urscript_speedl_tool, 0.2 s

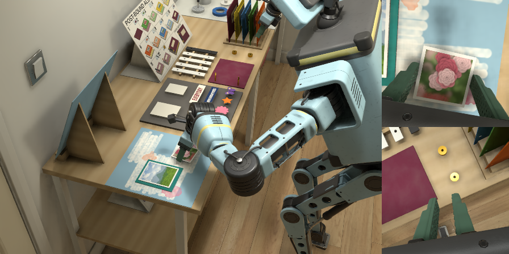R 290 998 1744, -31 93 20, 52 -1 85, 20. L -31 1126 1152, -27 95 14, 45 0 89, 76. Base. Camera 1144, -1 66 75, 100 1 0

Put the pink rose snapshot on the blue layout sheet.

speedl(in_tool([0.000, 0.000, 0.000, 0.00, 0.00, 0.00]), a=5) # right
rq_move(208) # right
speedl(in_tool([0.000, 0.000, 0.000, 0.00, 0.00, 0.00]), a=5) # left
rq_move(46) # left
set_base([0.000, 0.000, 0.00])
